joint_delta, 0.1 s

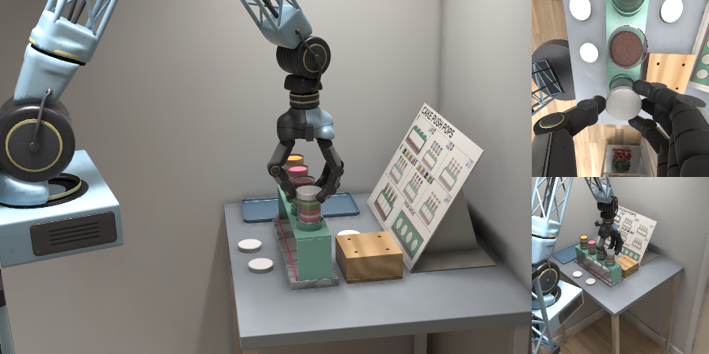R joints 6 23 10 124 -7 34 25, 583 21 203, 0 0 -100, 96 -27 0, 52, tips 0 -34 175, 30 26 177, 0 42 179, -30 25 176. Torso joints 620. Base. Camera -35 -1367 761, 34 88 -33, 93 -37 -4

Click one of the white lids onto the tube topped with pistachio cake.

R499502499498499500500501t500500500i500501500m500501500r500500500 B500500500
